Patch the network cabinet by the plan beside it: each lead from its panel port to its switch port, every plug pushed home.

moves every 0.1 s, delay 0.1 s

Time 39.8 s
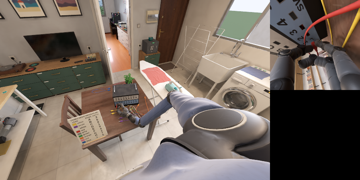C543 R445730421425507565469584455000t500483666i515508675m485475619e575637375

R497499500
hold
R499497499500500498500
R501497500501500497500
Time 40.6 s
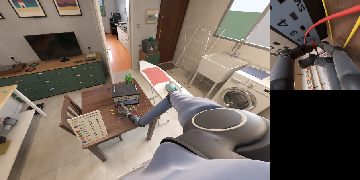C543 R445730422424507565469584455000t500483666i515508675m485475619e575638374

R498498500500500501500
R499498500500500498500
hold
hold
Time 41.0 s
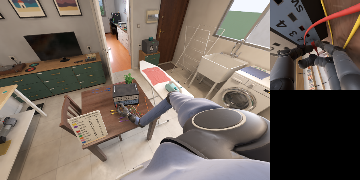C543 R445730422424507565468583455000t500483666i515508675m485475619e575638374

hold
R500498498
R500498496
R500498495
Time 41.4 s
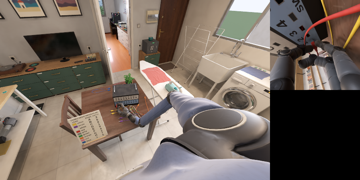C543 R445730421424507565468583455000t500483666i515508675m485475619e575638374

R500498496
R500499496
R500499496
hold
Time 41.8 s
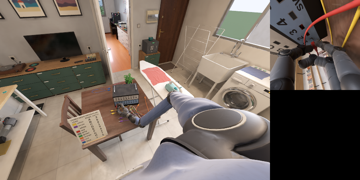C543 R445730420424507565469583455000t500483666i515508675m485475619e576638374

hold
hold
R499498500500500499500
R499498501
R499498501500501499500
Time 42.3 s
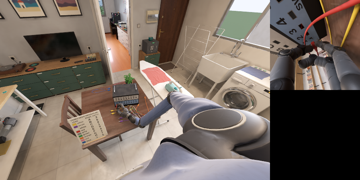C543 R445730420425507565469584455000t500483666i515508675m485475619e576638374

R498499500
R499498500
hold
R501498500
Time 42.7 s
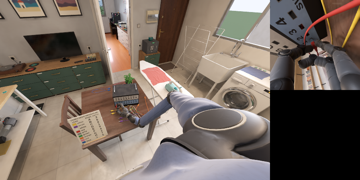C543 R445730421425508566469584455000t500483666i515508675m485475619e576638374

R501499500
hold
R499499499
R498499499
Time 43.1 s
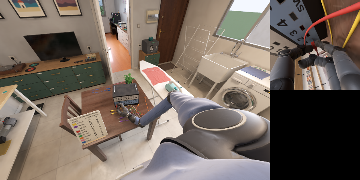C543 R445730421425508566469584455000t500483666i515508675m485475619e576638374

R497498499
R499498500500500498500
R500497500501500497500
R501498501501500499500
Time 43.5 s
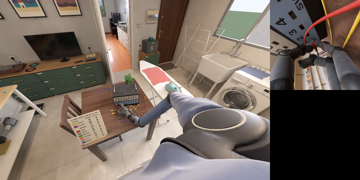C543 R445730421425509566471584455000t500483666i515508675m485475619e576637375

R501499501500500502500
R500499500499500504500e495504499
R499499500499500504500
R498499500500500501500
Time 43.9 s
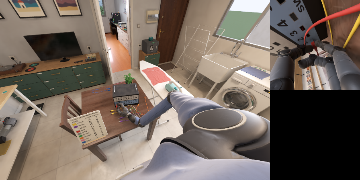C543 R445730422425507566468583454000t500483666i515508675m485475619e575638375

R499498500501500498500
hold
hold
hold
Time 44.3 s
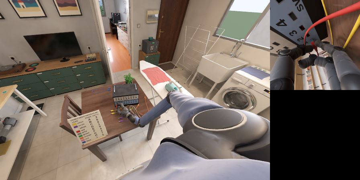C543 R445730422425507566469584455000t500483666i515508675m485475619e575637375

R500498498
R500498497
R500498496
R501498496
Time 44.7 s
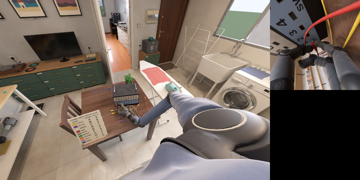C543 R445730421425508566469584455000t500483666i515508675m485475619e575637375

R501499496
R500499496
hold
R500498498
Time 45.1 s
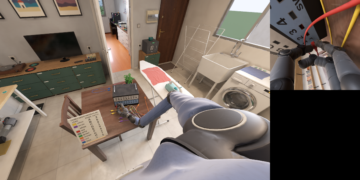C543 R445730420425508566469584455000t500483666i515508675m485475619e575638374

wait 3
R499498500
R498498501
R498498501
R498499501
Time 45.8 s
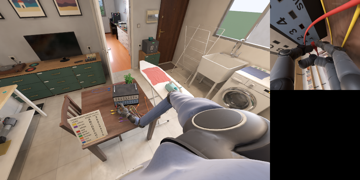C543 R445729421425508566469584455000t500483666i515508675m485475619e575638375

R498498501500501500500
R498498501
R499498500
R500498500
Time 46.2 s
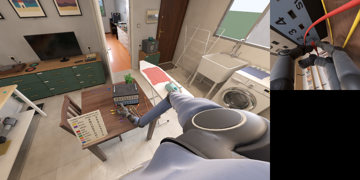C543 R444729421426508566468584455000t500483666i515508675m485475619e575638374

R501498500
R501498501
R500499501
R499499500
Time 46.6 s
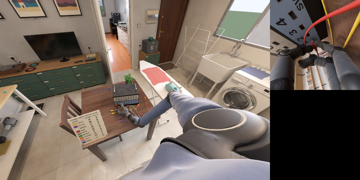C543 R445729422426508566468584455000t500483666i515508675m485475619e575638374

R498499500
R497498500
R498498500500500498500
R500497501501500497500
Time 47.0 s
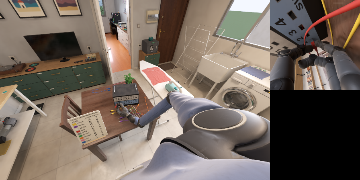C543 R444730422426508567469584455000t500483666i515508675m485475619e575638375

R501498501501499499500
R501498501500499503500
R500499501499500505500
R499499501499500504500
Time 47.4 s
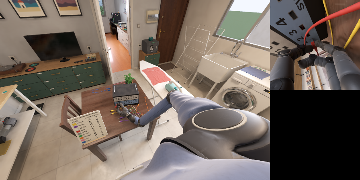C543 R444729422425507566468583455000t500483666i515508675m485475619e575638374

R499498501500500500500
R499498502501500498500
R499498502501500498500
hold
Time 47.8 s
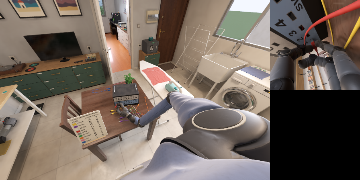C543 R444730422425507566468583455000t500484666i515508675m485475619e575638374

hold
R498498501501501496500
R498498502501501494500
R499498503500501500500e496499502
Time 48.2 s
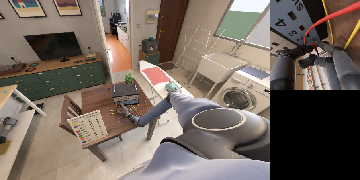C543 R444730422426509567471585456000t500484666i515508675m485475619e575637375

R500498503500500506500
R498498502501500501500
R497498503502500494500
R498498503500500497500
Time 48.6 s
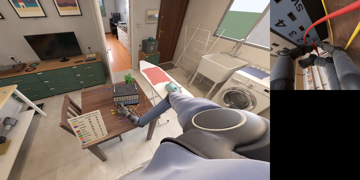C543 R444730423426508567470585456000t500484666i515508675m485475619e574637375

R499498504499500504500
R498498504
R498498504501501500500
R497497503501500498500
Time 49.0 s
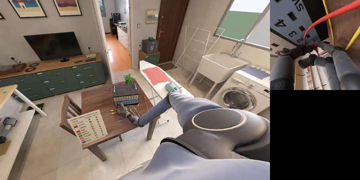C543 R444730424426507567468584456000t500484666i515508675m485475619e574638375

hold
hold
R498498500
R499498498
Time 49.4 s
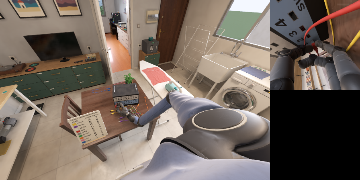C543 R444730423426508567470585456000t500484666i515508675m485475619e574638375

R499497497
R499497496
R499498495
R500498496
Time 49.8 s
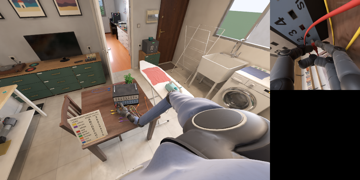C543 R444729422426508567470585456000t500483666i515508675m485475619e574638374

R500498497
hold
hold
R500499500501500497500
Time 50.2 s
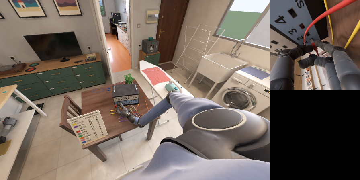C543 R444729422426508567470585456000t500483666i515508675m485475619e574638375

R499499501502500495500
R499498501
R498498500
R499498500
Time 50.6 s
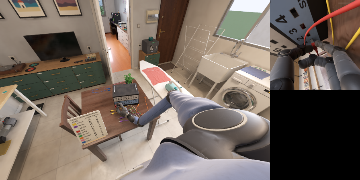C543 R443730422427510567473587458000t500483666i515508675m485475619e574637375

R500497501
R501498501
R501498501
R500499500
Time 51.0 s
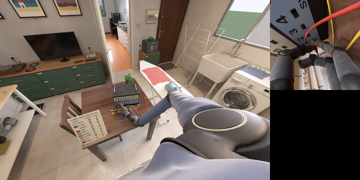C543 R444730423426510567473586458000t500484666i515508675m485475619e575637375

R499499500
R498498500
R497498501500500499500
R498497501501500498500e497495504
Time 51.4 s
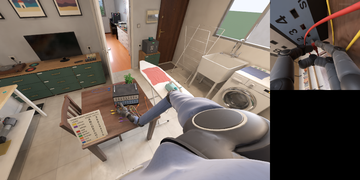C543 R443730423427510567473587458000t500484666i515508675m485475619e574637376

R500497501501500497500
R501498501500500499500
R502499501500500502500
R501499500500500504500
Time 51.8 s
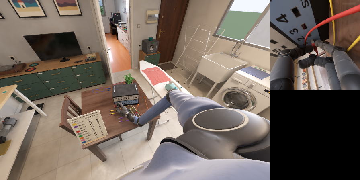C543 R443729423427511567475587458000t500484666i515508675m485475619e574636376

R500499501499500504500
R500499501500500501500
R500499501501500498500
hold
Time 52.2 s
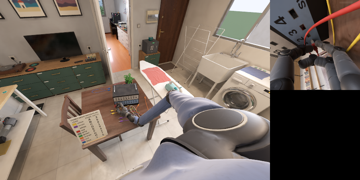C543 R443730423426509567472586457000t500484666i515508675m485475619e574637376

R500498501500500499500
R500498501500500499500
hold
hold
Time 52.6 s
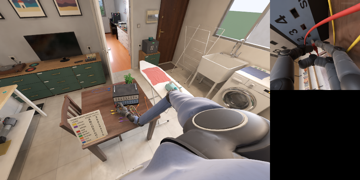C543 R443729423426510567474587458000t500484666i515508675m485475619e574636376

R501498496
R502498490
R502498486t500505502
R502497485t500510500
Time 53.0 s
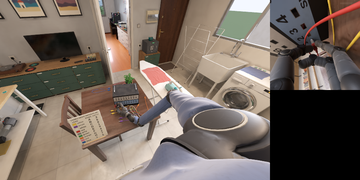C543 R444729421426510567474587457000t500484667i515508675m485475619e575637375

R502497485t500515497
R502497485t500518493i500489495
R502498485t500515493e500502498
R501498487t500511494e499502499
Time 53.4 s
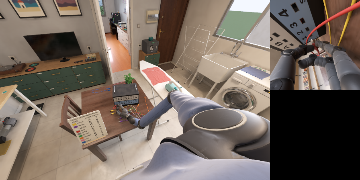C543 R445729415426511567474587458000t500488670i515510676m485475619e576637374

R500498491
hold
hold
hold
